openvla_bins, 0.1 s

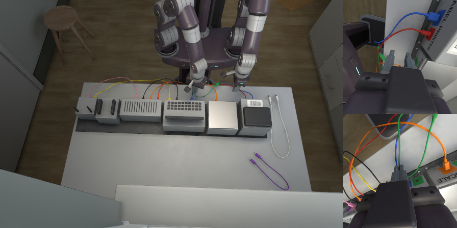R 126 -129 1240, 2 41 91, 92 35 -18, 3. L 329 -143 1196, 2 40 91, -1 92 -40, 30. Base. Camera 1139, -2 -41 -91

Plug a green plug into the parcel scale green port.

128 128 128 128 128 128 1 128 128 128 128 128 128 83 128 128 128
